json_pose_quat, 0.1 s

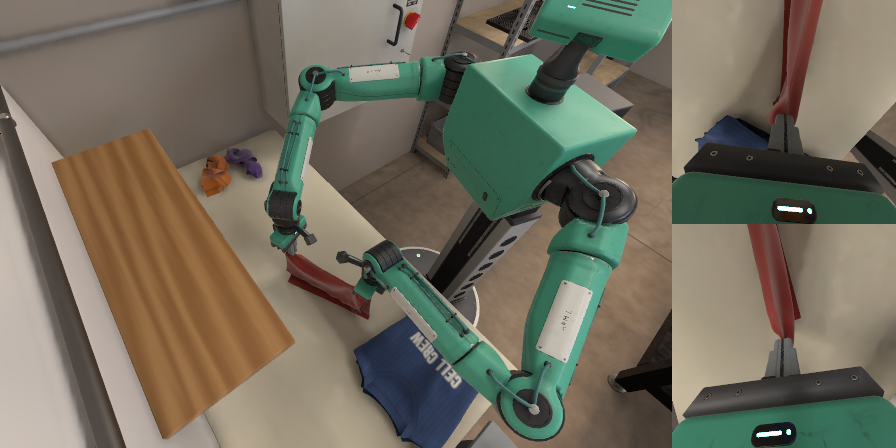R 635 -73 933, -3 4 -100, 78 62 0, 2. L 482 129 935, 6 -7 -100, -79 -61 -1, 2. Base. Camera 726 430 1776, -24 -53 -81, -94 35 5
{"right": {"position": [0.635, -0.073, 0.933], "rotation": [0.024, -0.436, -0.900, -0.012], "gripper": 0.002}, "left": {"position": [0.482, 0.129, 0.935], "rotation": [0.016, 0.897, -0.439, 0.044], "gripper": 0.002}, "base": [0.000, 0.000, 0.000]}

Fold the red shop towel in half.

{"right": {"position": [0.620, -0.085, 0.920], "gripper": 0.000}, "left": {"position": [0.467, 0.117, 0.923], "gripper": 0.000}}
